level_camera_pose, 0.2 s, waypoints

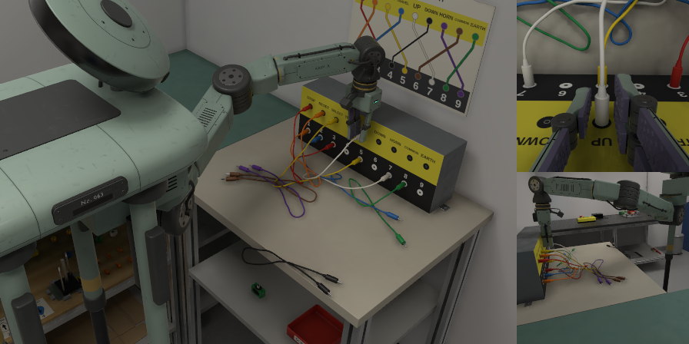R 306 851 1406, 3 100 3, -68 0 74, 21. Base. Camera 997, 2 58 82, 100 -3 0
R577713601503600503432500574021 B500500500

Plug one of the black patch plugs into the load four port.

R575708598
